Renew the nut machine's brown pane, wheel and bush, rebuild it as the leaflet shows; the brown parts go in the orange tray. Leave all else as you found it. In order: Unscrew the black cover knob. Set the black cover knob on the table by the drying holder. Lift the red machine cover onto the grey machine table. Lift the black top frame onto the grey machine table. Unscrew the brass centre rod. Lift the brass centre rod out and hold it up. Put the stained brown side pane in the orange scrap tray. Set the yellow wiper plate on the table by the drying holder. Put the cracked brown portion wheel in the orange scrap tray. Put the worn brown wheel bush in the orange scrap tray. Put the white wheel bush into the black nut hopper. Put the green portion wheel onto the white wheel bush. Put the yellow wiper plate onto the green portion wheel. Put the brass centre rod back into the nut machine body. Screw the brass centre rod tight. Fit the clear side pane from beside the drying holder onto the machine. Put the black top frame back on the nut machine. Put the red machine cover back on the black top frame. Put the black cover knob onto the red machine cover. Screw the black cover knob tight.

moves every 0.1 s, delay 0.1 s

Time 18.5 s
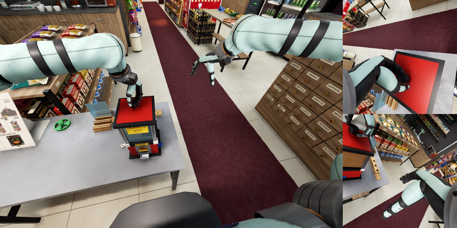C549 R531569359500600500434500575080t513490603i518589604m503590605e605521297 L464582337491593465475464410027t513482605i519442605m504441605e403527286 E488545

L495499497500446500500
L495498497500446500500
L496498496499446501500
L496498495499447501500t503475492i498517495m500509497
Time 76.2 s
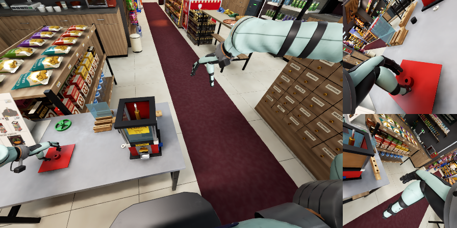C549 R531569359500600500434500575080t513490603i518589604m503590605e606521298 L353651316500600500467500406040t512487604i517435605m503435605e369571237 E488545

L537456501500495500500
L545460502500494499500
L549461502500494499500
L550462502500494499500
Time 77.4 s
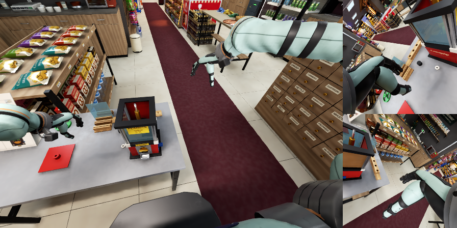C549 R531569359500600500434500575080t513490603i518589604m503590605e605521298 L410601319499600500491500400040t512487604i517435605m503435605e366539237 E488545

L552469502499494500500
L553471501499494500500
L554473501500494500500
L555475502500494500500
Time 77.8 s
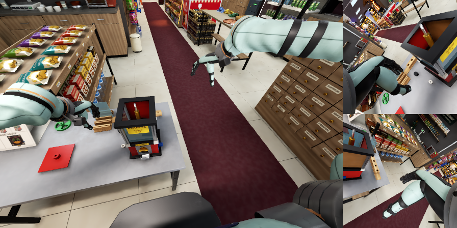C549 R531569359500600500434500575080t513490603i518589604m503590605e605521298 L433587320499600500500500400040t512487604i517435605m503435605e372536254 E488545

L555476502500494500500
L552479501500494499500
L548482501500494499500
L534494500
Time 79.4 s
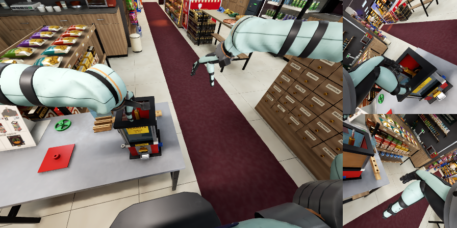C549 R531569359500600500434500575080t513490603i518589604m503590605e605521298 L466579321499600500513500401040t512487604i517435605m503435605e396526282 E488545

L499508498t500498500i500501500m500501500
L498518499499499499500t500496500i500502500
L499524499t501490499i500506499m500503500
L499526499t500497500i500502500m500501500
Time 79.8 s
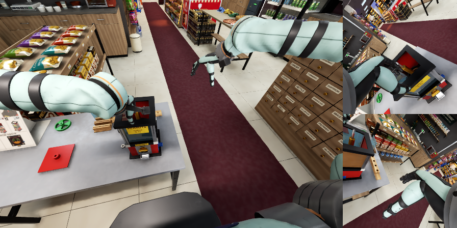C549 R531569359500600500434500575080t513490603i518589604m503590605e605521298 L466585321500600499513499401037t513485604i517436605m503435605e396529283 E488545

L499521498t500502500i500499500
L500513498
L500506498
hold
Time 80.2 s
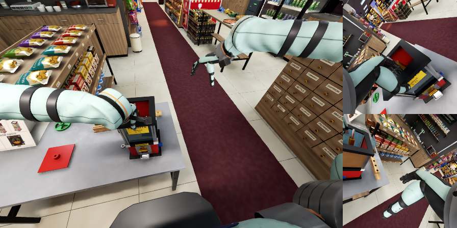C549 R531569359500600500434500575080t513490603i518589604m503590605e605521297 L466593321500600499513499401035t513484604i517437605m503436605e396535284 E488545

hold
Lt500498500i500502500m500502500
Lt500495500i500505500m500504500
Lm500504500
Lt500496500i500504500m500504500
Lt500497500i500504500m500504500
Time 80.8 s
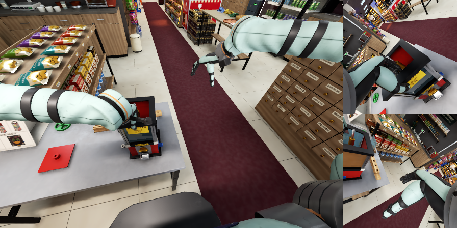C549 R531569359500600500434500575080t513490603i518589604m503590605e605521297 L466593321500600499513499401029t513481604i517440605m503440605e396536284 E488545

Lt500497500i500504500m500504500
Lt500497500i500504500m500504500
Lt500497500i500505500m500504500
Lt500501500i501500500m500504500
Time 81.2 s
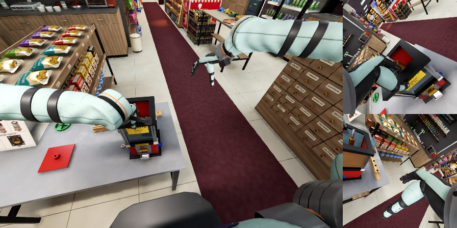C549 R531569359500600500434500575080t513490603i518589604m503590605e605521298 L466593321500600499513499401022t513478604i517444605m503444605e396536284 E488545

Lt500498500i500501500m500500499
Lt500493499i500504499
Lt501490497i500506498m500501499
Lt501491498
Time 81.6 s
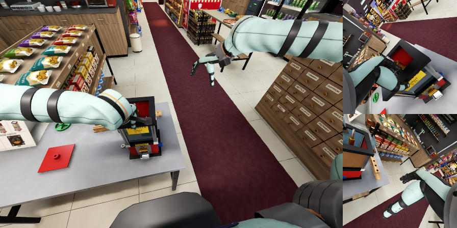C549 R531569359500600500434500575080t513490603i518589604m503590605e605521297 L466593321500600499513499401020t513478604i518445605m503445605e396536284 E488545

L500494499501500500500i500506498m500504499
L500488499
L500482499501501500500
L499478499m500502500
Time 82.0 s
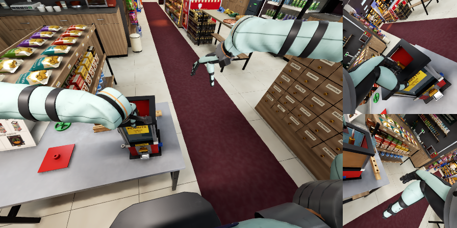C549 R531569359500600500434500575080t513490603i518589604m503590605e605521297 L466591321500600500513500401018t513476604i518446605m503446605e396534284 E488545

L499472498
L500468498
L499467499
L496468499
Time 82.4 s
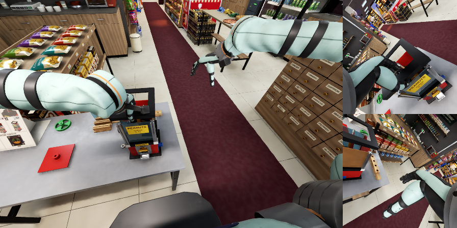C549 R531569359500600500434500575080t513490603i518589604m503590605e605521297 L466580321500600500513500401018t513476604i518446605m503446605e396527282 E488545

L486475496
L474483494500499501500
L462495491
L454504489500499500500
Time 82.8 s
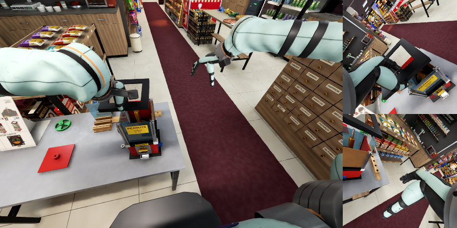C549 R531569359500600500434500575080t513490603i518589604m503590605e605521297 L460569320500600500513500401018t513476604i518446605m503446605e391520275 E488545

L451508489
L452510489500499500500
L456515489
L459522490500499501500
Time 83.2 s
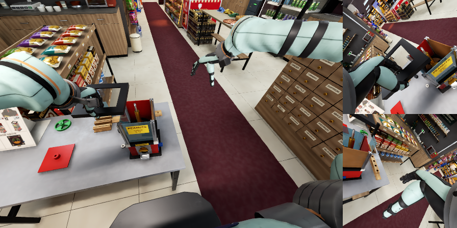C549 R531569359500600500434500575080t513490603i518589604m503590605e606521298 L440573316500600500514500401018t513476604i518446605m503446605e376525258 E488545

L464528491500498501500
L468534492
L474539494
L478542495500499500500
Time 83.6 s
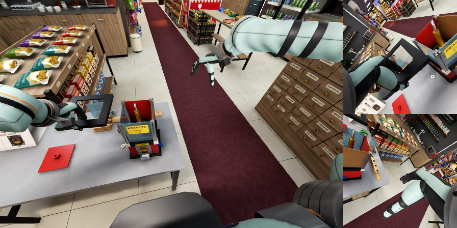C549 R531569359500600500434500575080t513490603i518589604m503590605e605521298 L423586312500600500516500401018t513476604i518446605m503446605e368532243 E488545

L481543495
L483544495501499500500
L484545495
L484544495501499500500
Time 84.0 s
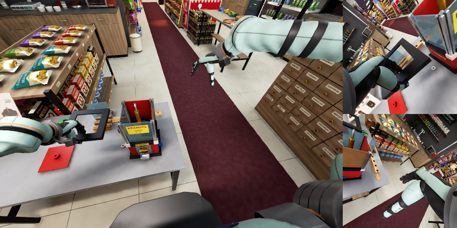C549 R531569359500600500434500575080t513490603i518589604m503590605e606521298 L414606311500600500517500401018t513476604i518446605m503446605e366540238 E488545

L483544495
L483544496500498500500
L483544496
L484544496501499500500
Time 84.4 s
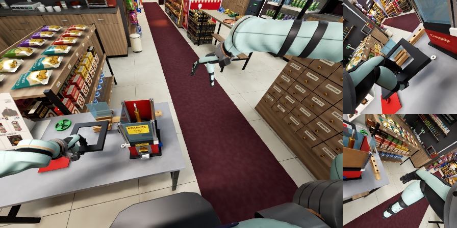C549 R531569359500600500434500575080t513490603i518589604m503590605e606521298 L406627309500600500519500402018t513476604i518446605m503446605e365549236 E488545

L486544496t501492498m500503499e503525502
L489541497501499501500e504524504
L494533498
L499522499
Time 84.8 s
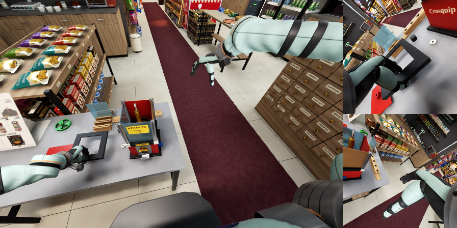C549 R531569359500600500434500575080t513490603i518589604m503590605e606521298 L400647307500600500520500402017t513476604i518446605m503446605e366560236 E488545

L501511500
hold
hold
hold
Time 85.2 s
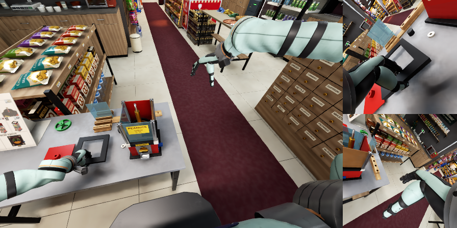C549 R531569359500600500434500575080t513490603i518589604m503590605e606521298 L399654307499600500520500402017t513476604i518446605m503447605e368565237 E488545

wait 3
L501498500
hold
hold
L501498499
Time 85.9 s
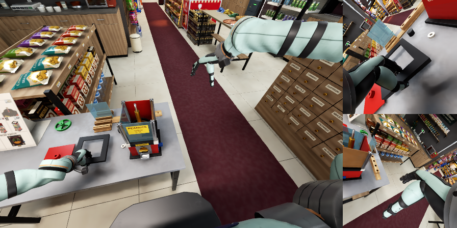C549 R531569359500600500434500575080t513490603i518589604m503590605e606521298 L399654308499600500520500402017t513476604i518446605m503447605e368565237 E488545

hold
L500499499
L500504499500499498500
L500510498
L499513498500499498500
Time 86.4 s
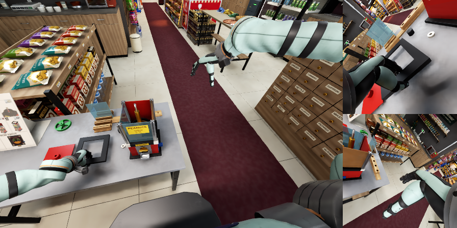C549 R531569359500600500434500575080t513490603i518589604m503590605e605521298 L399656308501600500521500402017t513476604i518446605m503447605e368566237 E488545

L500513499500499498500
L500510499500499499500
L500507499
hold
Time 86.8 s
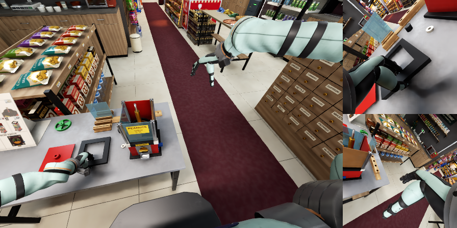C549 R531569359500600500434500575080t513490603i518589604m503590605e606521298 L399661307503600499522499402017t513476604i518446605m503447605e369570237 E488545

L500500498
hold
hold
L500498499
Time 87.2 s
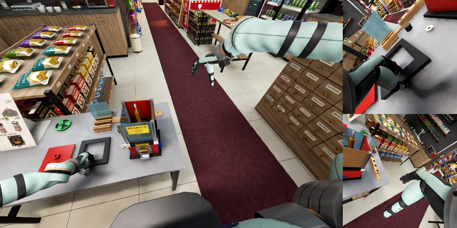C549 R531569359500600500434500575080t513490603i518589604m503590605e605521298 L399662307503600500522499402017t513476604i518446605m503447605e369571238 E488545

hold
hold
hold
L500499499t501493498i499505499
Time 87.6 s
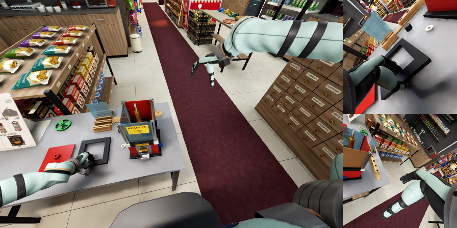C549 R531569359500600500434500575080t513490603i518589604m503590605e606521298 L399662307503600499522499402017t513476604i518446605m503447605e369571237 E488545

Lt500497500i500502500m500501500
Lt500501500i500499500m500499500
L500500499t500501500
Lt500501500i500498500m500498500
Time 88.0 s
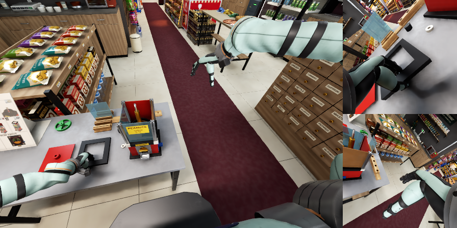C549 R531569359500600500434500575080t513490603i518589604m503590605e605521298 L399662307503600500522499402019t513478604i518445605m503447605e369571238 E488545

Lt500502500i500497500m500497500
Lt500505500i500494500m500494500
Lt500510500i500489500m500488500
Lt500511500i500489500m500487500
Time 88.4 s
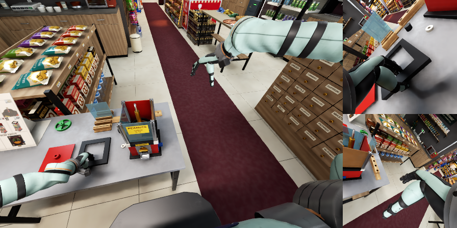C549 R531569360500600500434500575080t513490603i518589604m503590605e605521298 L399662307503600500522499402025t513480604i518442605m503443604e369571238 E488545

Lt500509500i500490501m500489501
Lt500502500i499493500m500493501
Lt500498500
L500499499m501497501
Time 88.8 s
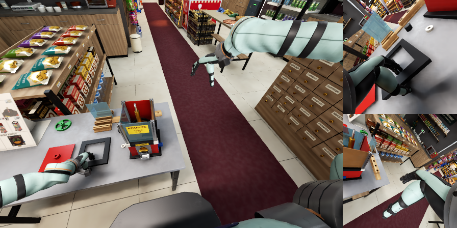C549 R531569360500600500434500575080t513490603i518589604m503590605e605521298 L399662307503600500522499402044t512489604i518431605m503432605e369571238 E488545

L500491499i500503500m501498501
L501481500i501505500
L503467502500502499500m500503500
L505455504500504500500m499504500
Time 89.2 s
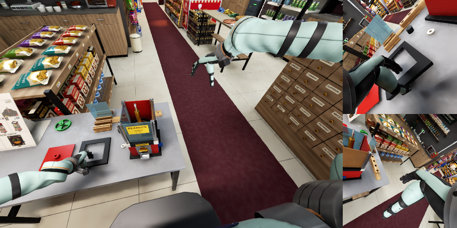C549 R531569359500600500434500575080t513490603i518589604m503590605e606521298 L399656307503600500522499402042t513487604i518433605m504431605e368568237 E488545

L510453509499512501500m499504500
L515457515499522501500
L518460518499527500500
L519461520498528501500e504466521
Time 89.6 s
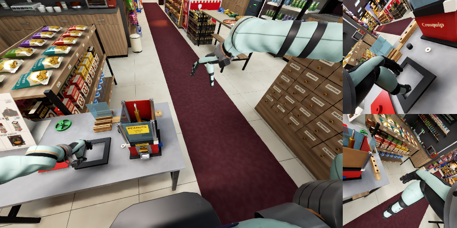C549 R531569360500600500434500575080t513490603i518589604m503590605e605521298 L404637313502600498498498400039t513487604i518435605m503435605e366555238 E488545

L520462521498528501500e507466525
L520461521499528501500
L520461520499528501500
L521461520498528501500
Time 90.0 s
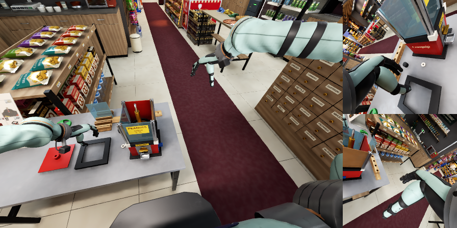C549 R531570359500600500434500575080t513490603i518589604m503590605e605521298 L412621321498600496457496410039t513487604i518435605m503435605e369541247 E488545

L521460521498529501500
L521460521499529500500
L521461520499528500500
L521463518499528501500
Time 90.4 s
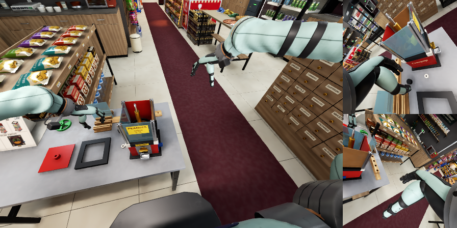C549 R531569359500600500434500575080t513490603i518589604m503590605e605521298 L421604331495600495423493436039t513487604i518435605m503435605e373535256 E488545

L524464516499528501500
L526466514499527501500
L528468510499527501500
L531471506499527501500
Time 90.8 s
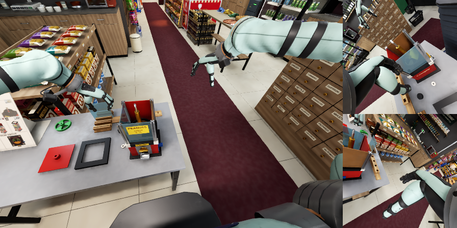C549 R531569359500600500434500575080t513490603i518589604m503590605e606521298 L432589338491600497404491474039t513487604i518435605m503435605e381535269 E488545

L535474502500527502500
L537476499501528502500
L539478496501528501500e531503526
L541480494500527501500e534506526
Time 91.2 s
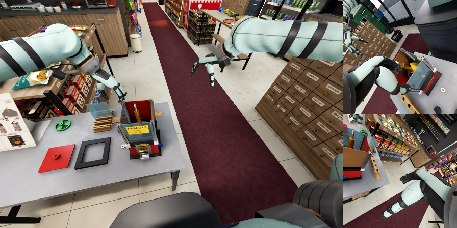C549 R531569359500600500434500575080t513490603i518589604m503590605e605521297 L447578339489599502402489517039t513487604i518435605m503435605e393532280 E488545

L537484494500525502500e534500521
L531489495501523502500e532499518
L522500496501515501500e522505512
L512512496500506500500e510515507
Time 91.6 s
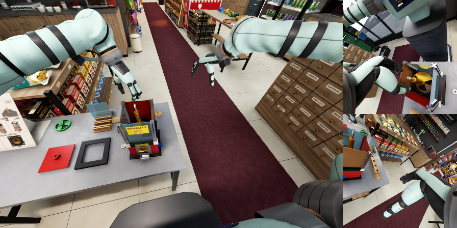C549 R531569359500600500434500575080t513490603i518589604m503590605e605520297 L462573337488599507415486551039t513487604i518435605m503435605e406532290 E488545

L503510498e503515503
L499504498
hold
hold
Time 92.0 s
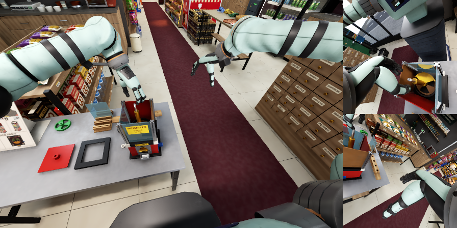C549 R531569359500600500434500575080t513490603i518589604m503590605e605521297 L465576337488599507417486553039t513487604i518435605m503435605e409537291 E488545

hold
hold
hold
hold
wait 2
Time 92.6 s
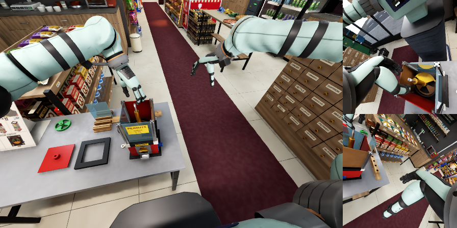C549 R531569359500600500434500575080t513490603i518589604m503590605e605521297 L465576337488599507416486553039t513487604i518435605m503435605e409537291 E488545

L499499498
L498499498
hold
L499499498
hold
Lt500499501i500501501m500502500
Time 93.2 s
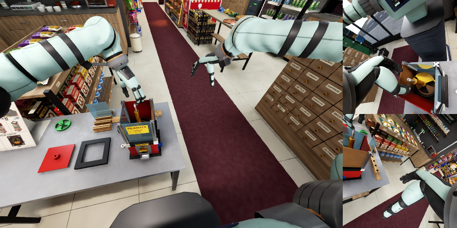C549 R531569359500600500434500575080t513490603i518589604m503590605e605521297 L464577337488599507416486553039t513487604i518435605m503435605e408537291 E488545

L500504498501500500500t500499500m500501499
L500511497t500495500i499503500m500502500
L499518497501501500500t500496500i500504500m500503500
L499523498i500503499m500501500
